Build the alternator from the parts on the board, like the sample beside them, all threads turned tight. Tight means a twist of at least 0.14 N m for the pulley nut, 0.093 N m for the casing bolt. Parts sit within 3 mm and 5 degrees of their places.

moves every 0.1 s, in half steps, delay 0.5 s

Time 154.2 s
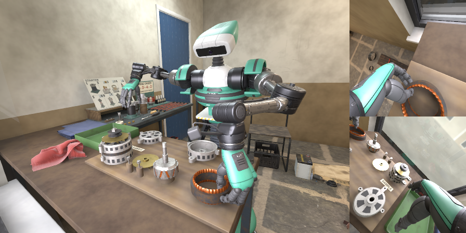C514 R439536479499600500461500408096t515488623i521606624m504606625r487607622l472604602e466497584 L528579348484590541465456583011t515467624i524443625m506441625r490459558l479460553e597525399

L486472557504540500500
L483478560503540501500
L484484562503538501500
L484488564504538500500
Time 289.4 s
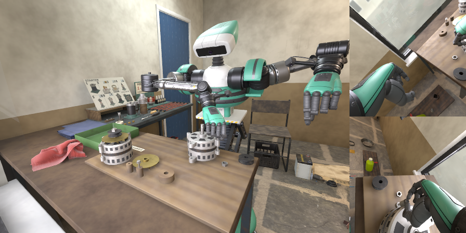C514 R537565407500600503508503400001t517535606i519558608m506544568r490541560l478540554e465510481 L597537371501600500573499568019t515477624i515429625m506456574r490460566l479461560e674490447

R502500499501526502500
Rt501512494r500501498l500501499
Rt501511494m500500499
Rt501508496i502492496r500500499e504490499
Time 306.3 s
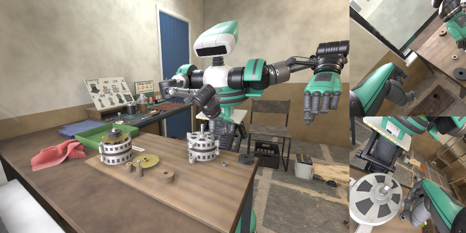C514 R539566407499600500579500561001t518535606i518559608m507543574r491541566l479539560e490518465 L598537371501600500573499568019t515477624i515429625m506456574r490460566l479461560e674490447

R498500501499598498500i498487493m500500497l500501498
R498500501500598500500t502513493i503488493m500500497r500501497
R499500503502598499500t501510494i502489494m500500497l500501498
R499502503502598499500t502509495i502491495m500501498r500501498
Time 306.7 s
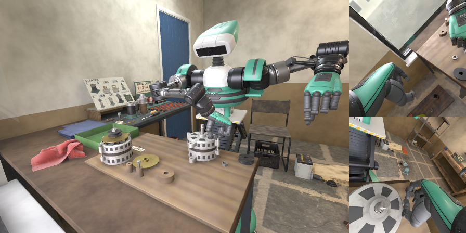C514 R539566407498600500599502511000t517535606i526556607m507543570r490540562l479539556e476521473 L597537371501600500573499568019t515477624i515429625m506456574r490460566l479461560e674490447

R500502504500598500500t502507496i502492496m500501498
R500502504501596502500i502493496m500501499r500501498l500501499
R501500504500570500500t501506497i501493496
R501500504500534500500r499501499
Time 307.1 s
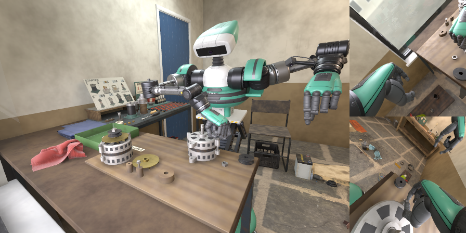C514 R538566407499600501583502445001t517534607i518557608m507543566r490541559l479540553e464517482 L598536371501600500573499568019t515477624i515429625m506456574r490460566l479461560e674490447

Rr499501499
hold
Ri501494496r500501500
Rt501502499i501497499
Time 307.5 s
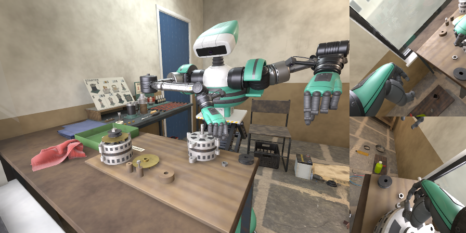C514 R538566407500600501529501404001t517535606i519557608m507544563r490542557l479541552e463511483 L597537371501600500573499568019t515477624i515429625m506456574r490460566l479461560e674490447

Rt500499500i501500500r500499500
Ri500501500r500499500
Rt500498500i499502500
Rt500497500i499503500
Rt500495501i499504500
Rt500497500i499505499m500499503r500499502l500499501
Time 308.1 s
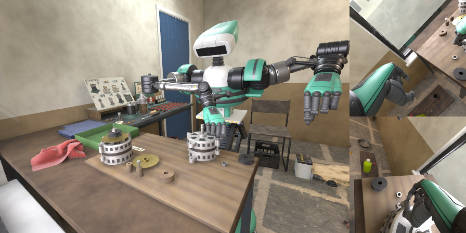C514 R538566407500600500514500401001t517535606i519557609m507545563r490543556l478542551e465511481 L597537371501600500573499568019t515477624i515429625m506456574r490460566l479461560e674490447

R500500500m500500506r500497503l500498504
Ri500501500m500499507r500499506l500499503
Rt501500500m499500506l501499505
Rm499500505r500499503
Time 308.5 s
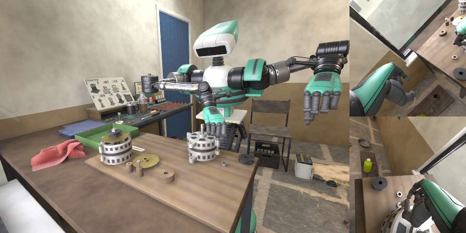C514 R538566407500600501514501401005t517532606i518560609m507545563r490542556l478542551e465511481 L597537371501600500573499568019t515477624i515429625m506456574r490460566l479461560e674490447

Rr500500502l501499504
Rm500500502r500500502l500500502
Rr500500502
Rr500500502l500500501
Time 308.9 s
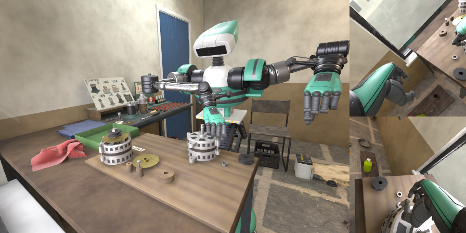C514 R538566407500600501514501401009t517530606i518564608m507543570r490540561l478540555e465511481 L597537371501600500573499568019t515477624i515429625m506456574r490460566l479461560e674490447

hold
hold
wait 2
R498484501t500499500i500501499
R494468500
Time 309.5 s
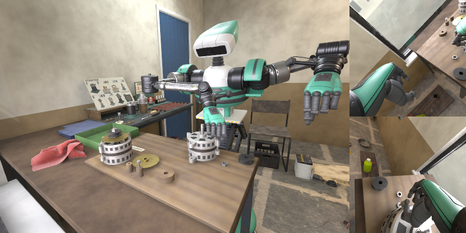C514 R538566407500600501514501401008t518530606i518564608m506543574r490540566l479539560e465511481 L597537371501600500573499568019t515477624i515429625m506456574r490460566l479461560e674490447

R474464493500496500500i500501500
R448474484500494500500
R422486477500492500500
R407496472500492500500
R398504469500490500500
R396506470498490501500e475504535
R396506470498492501500
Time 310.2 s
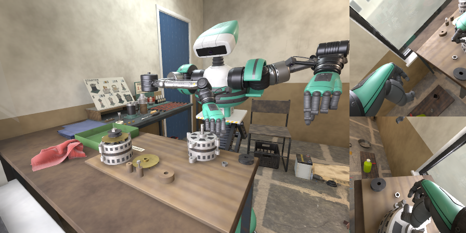C514 R536561407500600501515501401010t518529606i518565608m506543574r490540566l479539560e463509482 L598537371501600500573499568019t515477624i515429625m506456574r490460566l479461560e674490447

R398506469499492503500
R398508469501492502500
R397508467500490500500
R395506468498490501500
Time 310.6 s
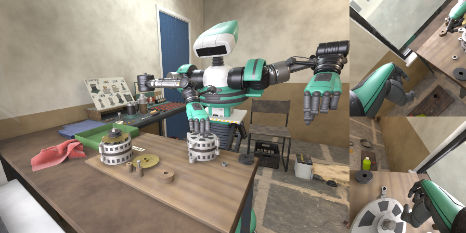C514 R518560401500600501521501402010t518529606i518565608m506543574r490540566l479539560e457510490 L597537371501600500573499568019t515477624i515429625m506456574r490460566l479461560e674490447

R398508469498490501500
R403506471498492501500
R413506474499492503500
R427504477499490503500e514502480
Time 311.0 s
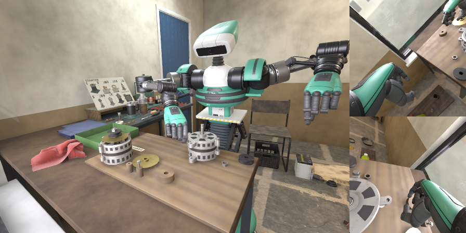C514 R497561395499600501528501404010t518529606i518565608m506543574r490540566l479539560e454512495 L597537371501600500573499568019t515477624i515429625m506456574r490460566l479461560e674490447

R439504481499490503500
R456502485499492503500
R468502491500494500500
R485500495
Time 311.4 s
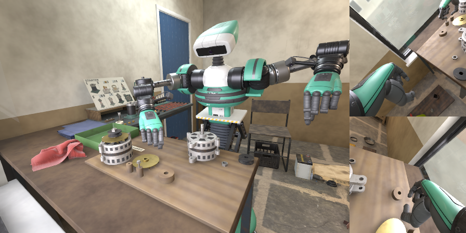C514 R476563389500600501534501406010t518529606i518565608m506543574r490540566l479539560e455516494 L597537371501600500573499568019t515477624i515429625m506456574r490460566l479461560e674490447

hold
hold
hold
hold
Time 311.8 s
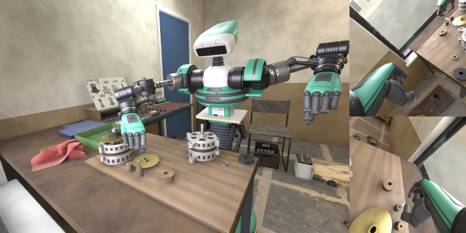C514 R463564385499600500540501408010t518529606i518565608m506543574r490540566l479539560e458517490 L597537371501600500573499568019t515477624i515429625m506456574r490460566l479461560e674490447

hold
hold
R500510500498496501500
R500522500499492503500
R500534500500492500500
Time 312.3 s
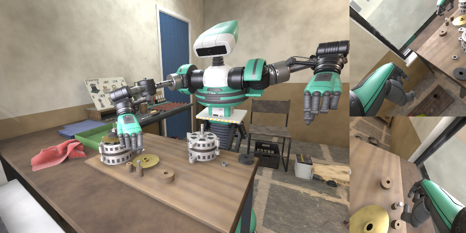C514 R461564385499600501541501409010t518529606i518565608m506543574r490540566l479539560e459517488 L597537371501600500573499568019t515477624i515429625m506456574r490460566l479461560e674490447

R500536500500494500500
R498536501500496500500
R500528500
R500522500
R500514500
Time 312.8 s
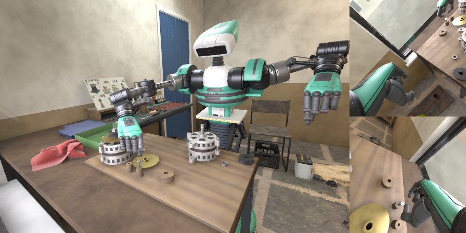C514 R461567385498600500545501411010t518529606i518565608m506543574r490540566l479539560e459518488 L597537371501600500573499568019t515477624i515429625m506456574r490460566l479461560e674490447

hold
hold
hold
Rt500505500i500495500
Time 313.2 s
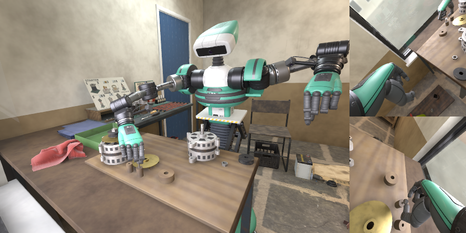C514 R461574385499600500547501412010t518529606i518565608m506543574r490540566l479539560e461522487 L597537371501600500573499568019t515477624i515429625m506456574r490460566l479461560e674490447

hold
Ri501495500
Ri501495500
Rt500501500i501495500
Rt500499500i500494499
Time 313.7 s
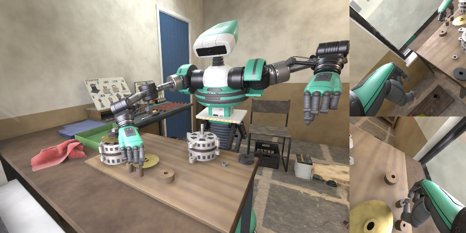C514 R461575385499600500547501412010t518529606i518565608m506543574r490540566l479539560e461522487 L597537371501600500573499568019t515477624i515429625m506456574r490460566l479461560e674490447

Rt500500499i500498498
Rt500504497i500497497m500500498r500501498l500500498
Rt501507496i501495496m500500497r500500497l501500497
Ri501494497m500500497r500500497
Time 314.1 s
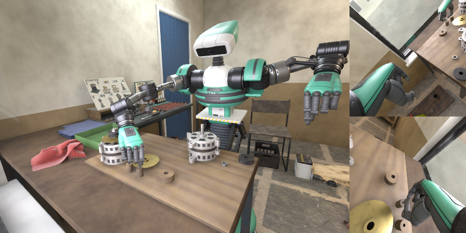C514 R461575385499600500547501412002t518534606i519558608m506543574r490540566l479539560e461522487 L597537371501600500573499568019t515477624i515429625m506456574r490460566l479461560e674490447

Rt501507497i502492496m500500497r500500497l501501497
Rt500507497m500500497r500500497
Ri501492496m500500497r500500497l500500498
Rm500500497r500500497l500500498
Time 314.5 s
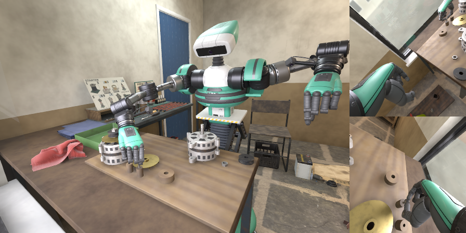C514 R461575385499600500547501412001t518534606i518557608m506544573r490540565l478539559e461522487 L597537371501600500573499568019t515477624i515429625m506456574r490460566l479461560e674490447

hold
R500494500m500500497r500501498l500501498
R500484500
R500472500
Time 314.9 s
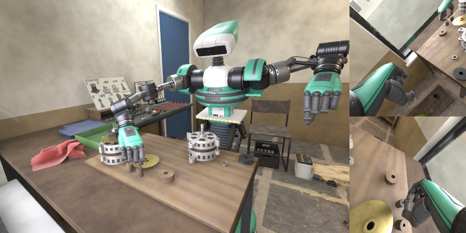C514 R461575385499600500547501412001t518534606i519557608m506544569r490540561l479540555e461522487 L597537371501600500573499568019t515477624i515429625m506456574r490460566l479461560e674490447

R500460500m500501498r500501499l500501499
R500448500e494472502
R500440500e494466500
R508440510500492500500r499501499l500501499
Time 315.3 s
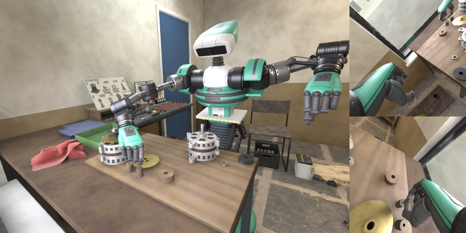C514 R461574385499600500547501412001t518534606i518557608m506544565r490541558l479540553e461522487 L597537371501600500573499568019t515477624i515429625m506456574r490460566l479461560e674490447

R524448523500482500500
R538462537500470500500
R545476545502464499500
R547488548502460499500
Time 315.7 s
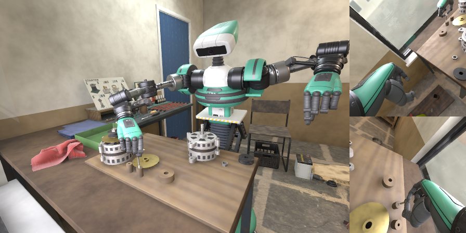C514 R461565385498600500547501412001t518534606i518557608m506545563r490542557l478541552e460519487 L597537371501600500573499568019t515477624i515429625m506456574r490460566l479461560e674490447

R549492549501458497500
R551494549501458497500
R552494551502460499500e492500514
R552496551502460499500e494498511
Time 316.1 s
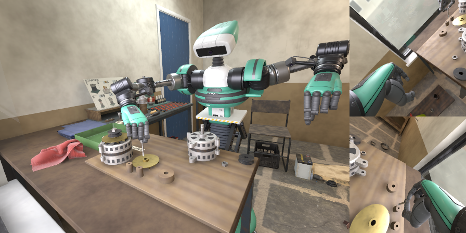C514 R466556390498600499559501420001t518534606i518557608m506545563r490542556l478542551e457515490 L597537371501600500573499568019t515477624i515429625m506456574r490460566l479461560e674490447

R552494551502458499500
R549496549504458499500
R549494548502460499500
R551496549502460499500
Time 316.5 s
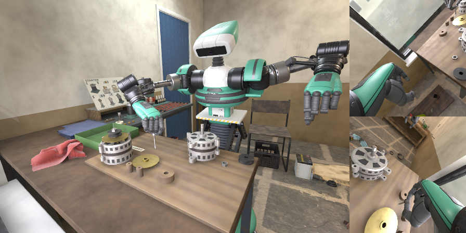C514 R477554399499600499580501440001t518534606i518557608m506545563r490542556l478542551e455516494 L597537371501600500573499568019t515477624i515429625m506456574r490460566l479461560e674490447

R552494551502460499500
R552494551502458499500e501498497
R551494549502458499500
R548494546502460499500
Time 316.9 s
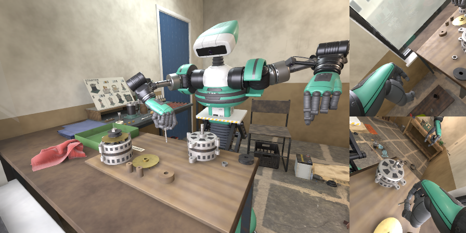C514 R487553410499600500594501466001t518534606i518557608m506545563r490542556l478542551e454516496 L597537371501600500573499568019t515477624i515429625m506456574r490460566l479461560e674490447

R545496545504460499500
R541496540502460499500
R534496532502460499500
R525496525503462501500
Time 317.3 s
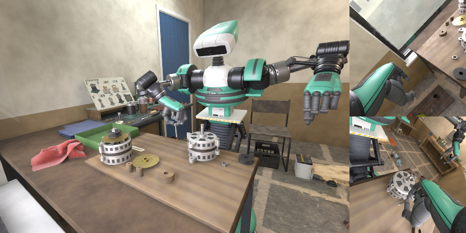C514 R498552420498600500600502494001t518534606i518557608m506545563r490542556l478542551e453517497 L597537371501600500573499568019t515477624i515429625m506456574r490460566l479461560e674490447

R517498517503466501500e512492480
R511498511500476500500
hold
hold
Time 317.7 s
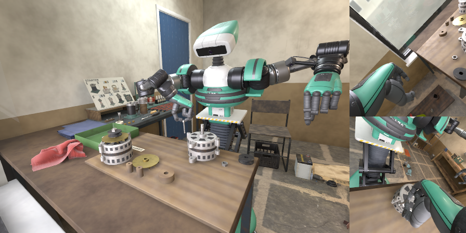C514 R507552428498600501597501523001t518534606i518557608m506545563r490542556l478542551e455518495 L597537371501600500573499568019t515477624i515429625m506456574r490460566l479461560e674490447

hold
hold
hold
hold
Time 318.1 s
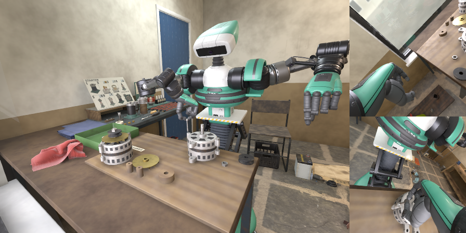C514 R510551432498600501590501543001t518534606i518557608m506545563r490542556l478542551e457517491 L598537371501600500573499568019t515477624i515429625m506456574r490460566l479461560e674490447

hold
R502500499501500502500
R503502497
R505502496500500504500
R505502496
R503500497500500504500
R501502497
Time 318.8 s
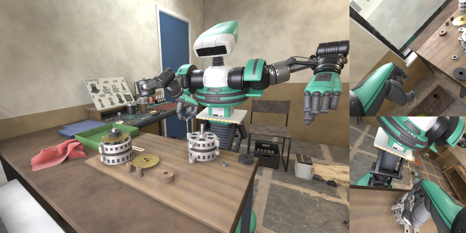C514 R510551432498600501590501543001t518534606i518557608m506545563r490542556l478542551e457517491 L597537371501600500573499568019t515477624i515429625m506456574r490460566l479461560e674490447

hold
R501502502
R501502502
hold
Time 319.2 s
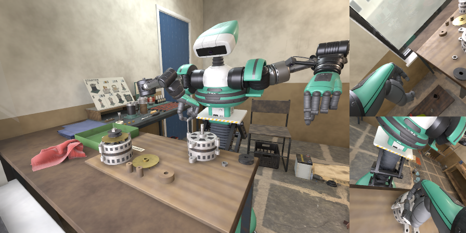C514 R511552431496600502590503543001t518534606i518557608m506545563r490542556l478542551e458517490 L597537371501600500573499568019t515477624i515429625m506456574r490460566l479461560e674490447

R500502500
R500502500
R500502500
R500502500
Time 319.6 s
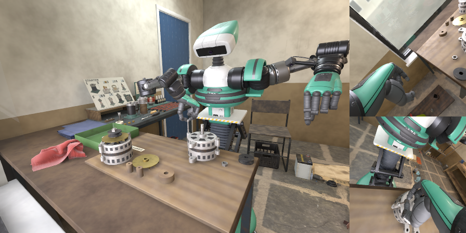C514 R511552431494600502590504543001t518534606i518557608m506545563r490542556l478542551e458517489 L597537371501600500573499568019t515477624i515429625m506456574r490460566l479461560e674490447

R500502500
R500502500
R500502500
R500502500
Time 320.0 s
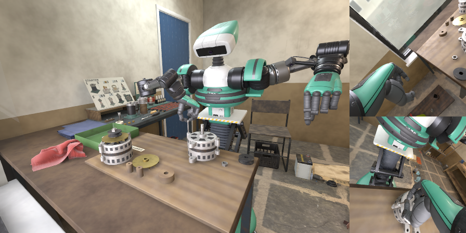C514 R511553431495600502590504543001t518534606i518557608m506545563r490542556l478542551e458517490 L597537371501600500573499568019t515477624i515429625m506456574r490460566l479461560e674490447

R501502502
hold
hold
hold
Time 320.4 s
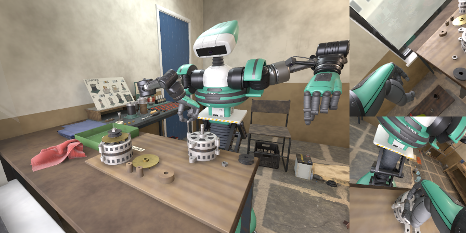C514 R511553430495600502590504543001t518534606i518557608m506545563r490542556l478542551e458517490 L597537371501600500573499568019t515477624i515429625m506456574r490460566l479461560e674490447

R498502501
R498506501
R498510501
R500512500499500498500
R500512500
R500510500
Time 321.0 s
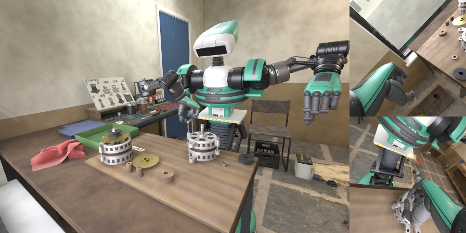C514 R511554431495600502590504543001t518534606i518557608m506545563r490542556l478542551e458518490 L597537371501600500573499568019t515477624i515429625m506456574r490460566l479461560e674490447

R498510501
R500510500
R500512500
R500512500
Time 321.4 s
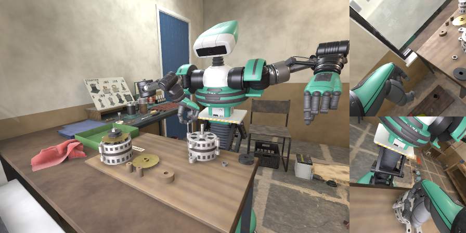C514 R511556431495600501590504543001t518534606i518557608m506545563r490542556l478542551e458519490 L597537371501600500573499568019t515477624i515429625m506456574r490460566l479461560e674490447

R500512500
R500510500
R500510500
R500510500
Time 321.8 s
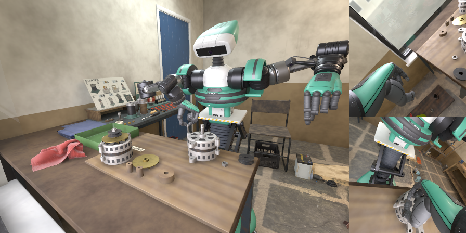C514 R511558431495600501590504543001t518534606i518557608m506545563r490542556l478542551e458520490 L597537371501600500573499568019t515477624i515429625m506456574r490460566l479461560e674490447

R500510500
R500510500
R500512500
R498512501
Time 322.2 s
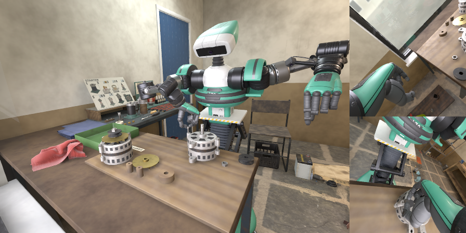C514 R511560430495600501590504543001t518534606i518557608m506545563r490542556l478542551e458521490 L597537371501600500573499568019t515477624i515429625m506456574r490460566l479461560e674490447

R500510500
R500506500
R500504500
hold
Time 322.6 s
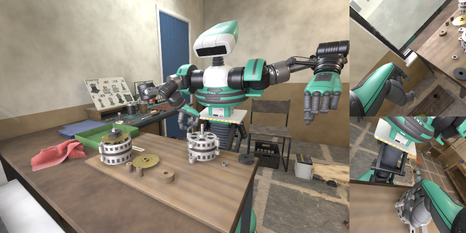C514 R511563430495600501590504543001t518534606i518557608m506545563r490542556l478542551e458522491 L597537371501600500573499568019t515477624i515429625m506456574r490460566l479461560e674490447

hold
hold
R500500500498524501500t500508496i502491496r500501500
R500500500500566500500i502491495
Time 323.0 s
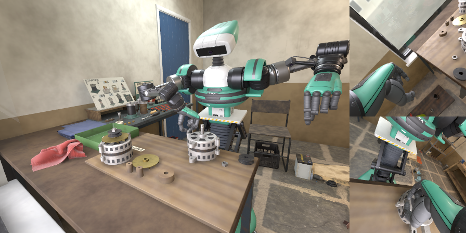C514 R511565430495600501590504543001t518534606i518557608m506545563r490542556l478542551e458523491 L597537371501600500573499568019t515477624i515429625m506456574r490460566l479461560e674490447

R498500501500598500500
R496500501500610500500
R496500501500612500500
R496500500502612499500
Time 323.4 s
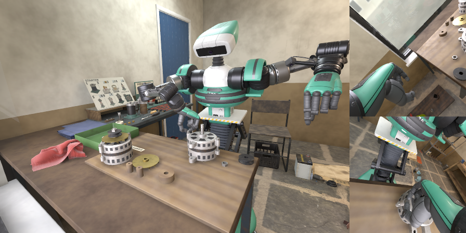C514 R511565430495600501591504542001t518534606i518557608m506545563r490542556l478542551e458523491 L597537371501600500573499568019t515477624i515429625m506456574r490460566l479461560e674490447

R496500501501610497500
R497500503499610498500
R499500503500610500500
R499500503500610500500
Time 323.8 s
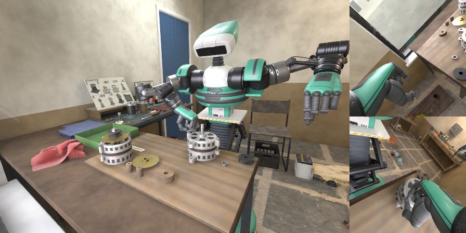C514 R511565430496600504597505476001t517535606i519557608m506545563r490543556l478542551e451524503 L598537371501600500573499568019t515477624i515429625m506456574r490460566l479461560e674490447

R499500503500610500500
R501500502502610499500t501507496i501492495
R501500502502612499500
R500500500503612501500t502507497
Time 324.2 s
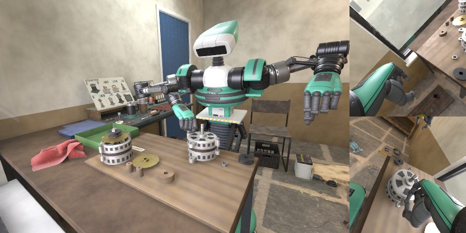C514 R510565430500600505551505414001t517535606i519557608m506545563r490543556l478542551e447522515 L597537371501600500573499568019t515477624i515429625m506456574r490460566l479461560e674490447

R500500500503612501500
R500500500503612501500
R500500500501588504500
R499500498501546504500
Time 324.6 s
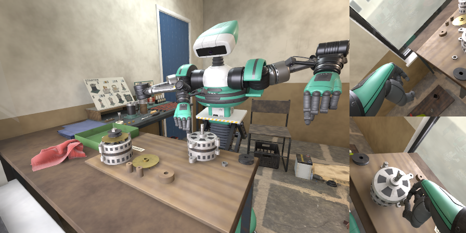C514 R510565431505600504476505403001t516535606i519557608m506545563r490543556l478542551e448523512 L597536371501600500573499568019t515477624i515429625m506456574r490460566l479461560e674490447

R499500498
hold
hold
Rt501504498i501496498e499478496
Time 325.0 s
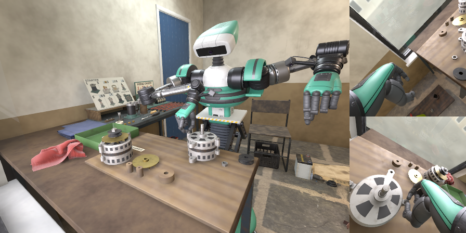C514 R510565431506600499415505448001t516534606i519557608m506545563r490543556l478542551e457529495 L597536371501600500573499568019t515477624i515429625m506456574r490460566l479461560e674490447

Rt499500500i500500501
R499500498502500499500t500499500i500501500
R499502498t500498500i499502500
Rt501497500i500503499
